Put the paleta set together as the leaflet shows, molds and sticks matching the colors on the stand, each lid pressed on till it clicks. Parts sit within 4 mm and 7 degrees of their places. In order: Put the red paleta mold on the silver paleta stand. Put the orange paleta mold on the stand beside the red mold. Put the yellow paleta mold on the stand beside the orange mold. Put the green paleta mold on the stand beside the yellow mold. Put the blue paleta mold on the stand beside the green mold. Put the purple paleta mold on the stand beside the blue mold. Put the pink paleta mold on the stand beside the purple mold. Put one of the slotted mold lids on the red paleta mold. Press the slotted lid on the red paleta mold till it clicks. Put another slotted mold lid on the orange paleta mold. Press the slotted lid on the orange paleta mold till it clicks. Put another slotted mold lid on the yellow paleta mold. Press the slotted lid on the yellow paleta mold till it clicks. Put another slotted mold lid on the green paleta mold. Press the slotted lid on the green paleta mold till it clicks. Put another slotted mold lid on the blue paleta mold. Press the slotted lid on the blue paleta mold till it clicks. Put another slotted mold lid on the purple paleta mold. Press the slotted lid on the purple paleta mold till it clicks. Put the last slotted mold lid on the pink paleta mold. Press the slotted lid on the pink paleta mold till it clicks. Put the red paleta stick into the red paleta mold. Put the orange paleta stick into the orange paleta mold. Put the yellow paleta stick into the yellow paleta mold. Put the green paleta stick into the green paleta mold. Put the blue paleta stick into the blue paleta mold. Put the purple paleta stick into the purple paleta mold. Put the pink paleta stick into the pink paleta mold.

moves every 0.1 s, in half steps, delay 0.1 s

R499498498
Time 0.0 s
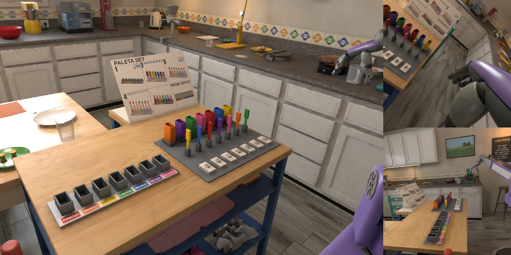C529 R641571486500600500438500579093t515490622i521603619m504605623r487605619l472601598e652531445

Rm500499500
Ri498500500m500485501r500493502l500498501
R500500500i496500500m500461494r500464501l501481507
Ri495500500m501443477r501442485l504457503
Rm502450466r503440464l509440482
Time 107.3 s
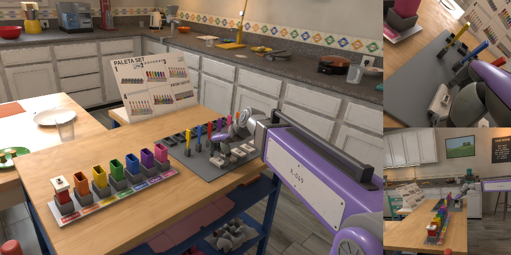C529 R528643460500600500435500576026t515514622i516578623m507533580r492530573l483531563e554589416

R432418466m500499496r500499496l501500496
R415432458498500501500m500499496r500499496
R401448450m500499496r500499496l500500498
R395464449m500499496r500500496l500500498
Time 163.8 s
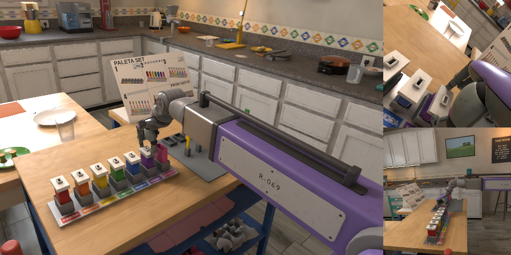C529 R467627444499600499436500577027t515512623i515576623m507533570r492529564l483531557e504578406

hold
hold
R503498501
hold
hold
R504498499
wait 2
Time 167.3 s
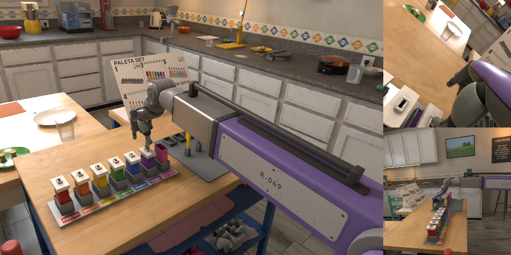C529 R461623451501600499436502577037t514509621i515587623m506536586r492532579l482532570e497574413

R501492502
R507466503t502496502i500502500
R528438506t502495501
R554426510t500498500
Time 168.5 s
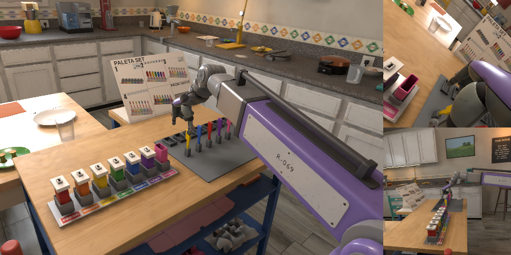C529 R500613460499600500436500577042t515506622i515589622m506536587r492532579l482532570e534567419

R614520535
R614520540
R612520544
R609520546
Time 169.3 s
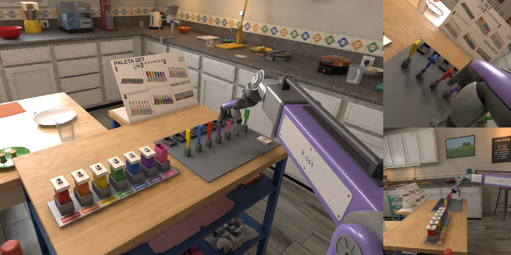C529 R540621476499600500436500577042t515506622i515589622m506536587r492532579l482532570e564573432

R601520563
R599522564
R596526564
R596528564
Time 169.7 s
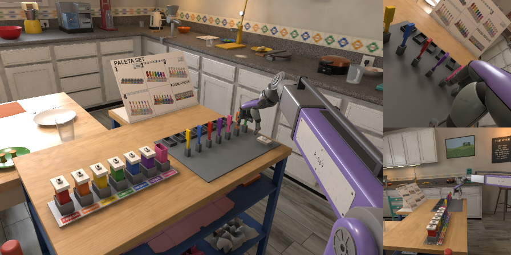C529 R561626489499600500436500577042t515506622i515589622m506536587r492532579l482532570e584578447

R594536563
R588544557
R566550543
R541548526
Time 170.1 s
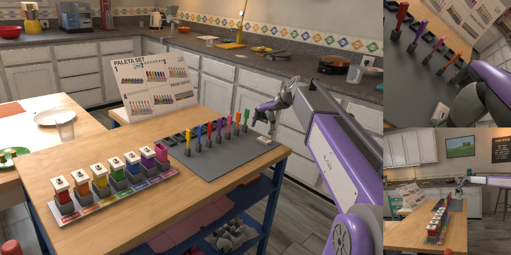C529 R579634501499600500436500577042t515506622i515589622m506536587r492532579l482532570e598585458

R519532511
R507512503
hold
hold
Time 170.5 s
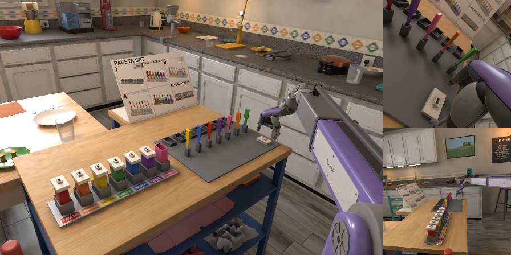C529 R583639504499600500436500577042t515506622i515589622m506536587r492532579l482532570e600588460

hold
hold
R496498498
hold
hold
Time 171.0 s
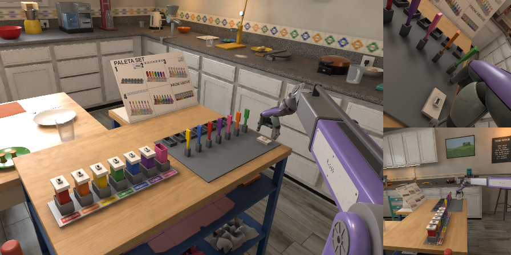C529 R582639504500600500436500577042t515506622i515589622m506536587r492532579l482532570e599588460

hold
R498514501
R498532504t500501500i500498500
R498542504t500504500i500495501
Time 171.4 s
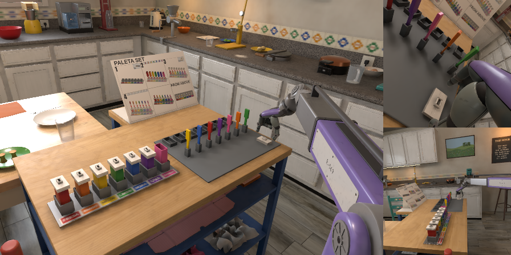C529 R582641504500600500436500577042t515506622i515589622m506536587r492532579l482532570e599589460

R498536501i500494501
R499522498i500493501
hold
Rt499502500i499498500
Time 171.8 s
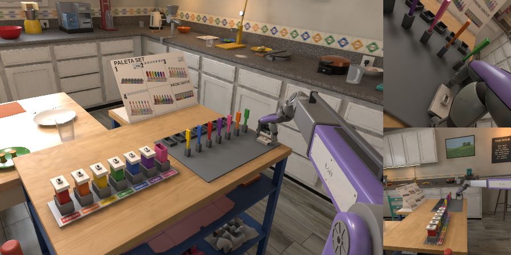C529 R582647504500600500436500577035t515509622i516581623m506536587r492532579l482532570e599595461

Rt500502500
Rt500503500
Rt500505500
Rt500506500i500504500
Rt500506500
hold
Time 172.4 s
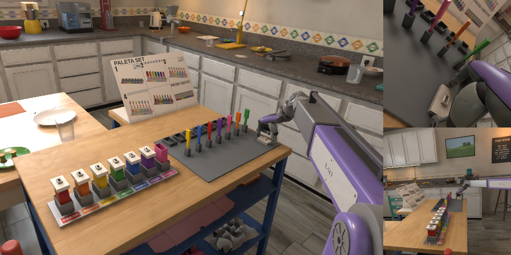C529 R582647504500600500436500577032t515512622i515582623m506536587r492532579l482532570e599595461

hold
Rt500504500i500501500
hold
hold
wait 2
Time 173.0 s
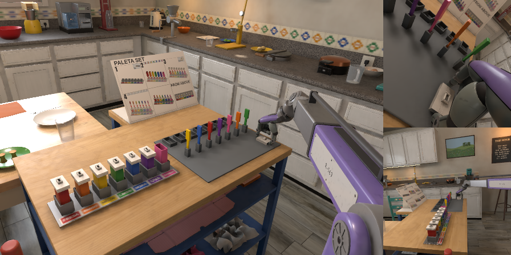C529 R582647504500600500436500577030t515515622i515584623m506536587r492532579l482532570e599595461

Rt500503499i500496500r500500499
Rt501511498i501487500m500499497r500499496l500500498
Rt501519496i501479499m500498496l501499496
Rt501521496i501480499m500498496r500499496
Rt502522495i502479498m500498496r500499496l502500496
R499496498m501498496r500499496l502500496
R495472496t501521495m501499496r500499496l501500496
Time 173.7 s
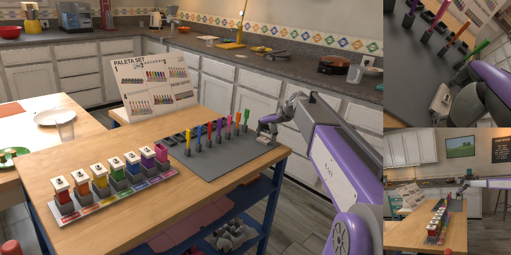C529 R582647504500600500436500577026t515516622i515581623m506534582r492530574l483531565e599595461

R488442489t501522495m500499496r500499496l500499496
R467422471m500499496r500499496l500499496
R442424452m500499496r500499496l500500497
R422436436m500499496r500499496
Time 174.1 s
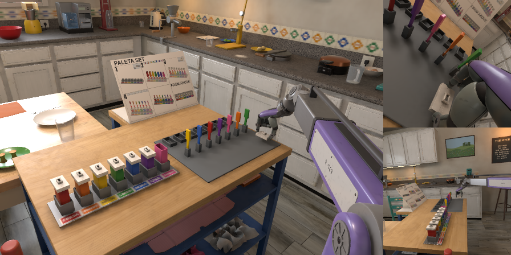C529 R579638502500600500436500577025t515516622i516581623m507533577r492529570l483530560e597587458

R411450429t502522495m500499496r500500496l500501498
R409464426
R406470425m500500498r500500497
R401474426498500501500
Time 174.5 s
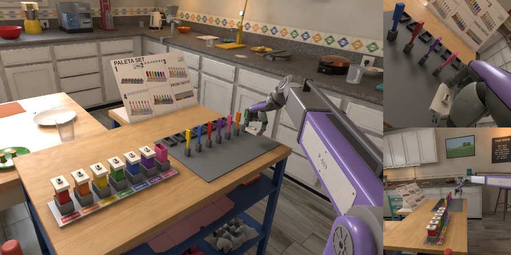C529 R561628488500600500436500577024t515516622i516581623m507531572r492529565l483531557e579578441

R401476429i501479498m500501498r500500497
R397476434
R396476436
R392476441
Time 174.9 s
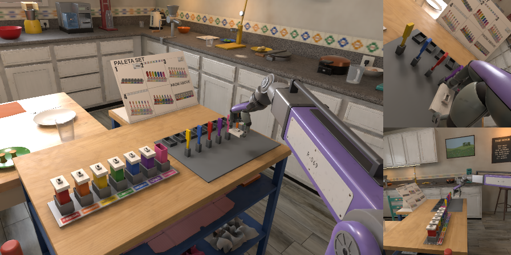C529 R544624476500600500436500577025t515516622i515581623m507532570r492529564l483531556e567575432

R390476445
R388476453
R386478457
R384476461499502503500
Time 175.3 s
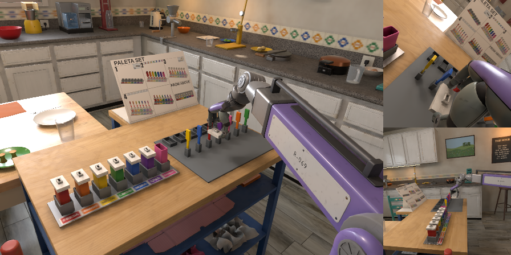C529 R523619465500600500436500577025t515516622i515581623m507532570r492529564l483531556e550572422

R383478464
R384482468
R384490468
R384504468
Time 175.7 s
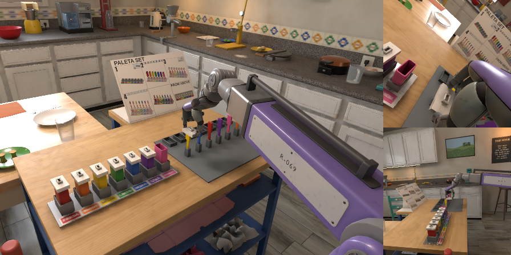C529 R500615458500600500437500578025t515516622i515581623m507532570r492529564l483531556e531568416

R390520471
R422538479
R456546488
R484534494
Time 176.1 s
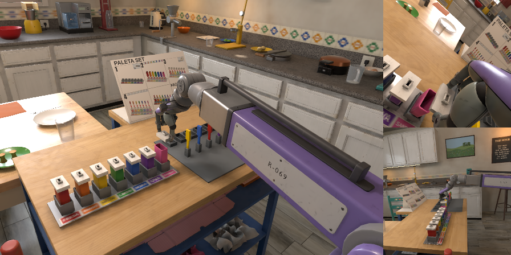C529 R480619453500600499437500578025t515516622i515581623m507532570r492529564l483531556e514571413

hold
hold
hold
hold
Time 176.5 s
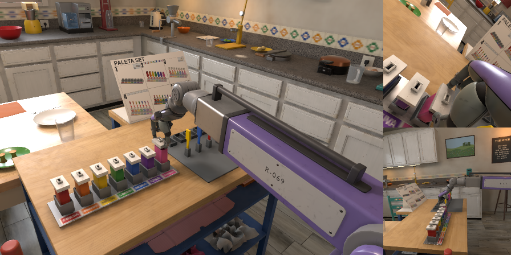C529 R477623452499600500437500578025t515516622i515581623m507532570r492529564l483531556e512575412

hold
R504498499
R506498501
hold
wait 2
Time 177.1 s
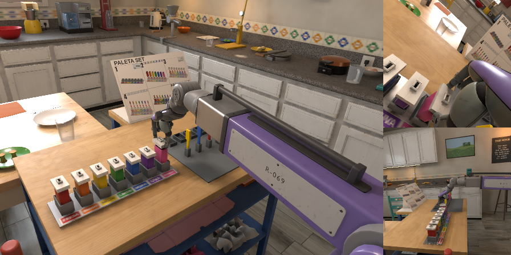C529 R478623453499600500437500578025t515516622i515581623m507532570r492529564l483531556e513575413

R501502494499500496500
R502504492500502493500
R502508492
R502510496501500497500
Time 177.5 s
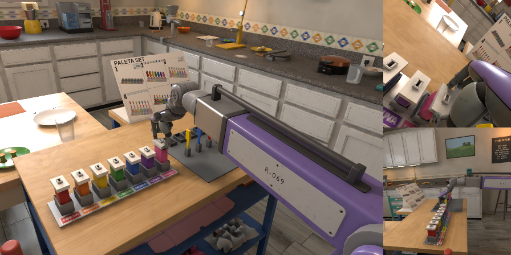C529 R478624452502600499438502578025t515516622i515581623m507532570r492529564l483531556e512575412

R502512499
R503510501
R502506499
hold
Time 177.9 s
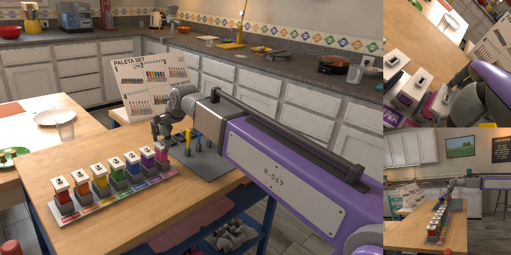C529 R478626451503600500437502578025t515516622i515581623m507532570r492529564l483531556e511577412

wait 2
Rt501511498i501490500r500500499
Rt500499500i500499500r501500500
Ri500501500r499500500
Rr499500500
Rt500499500i500501500
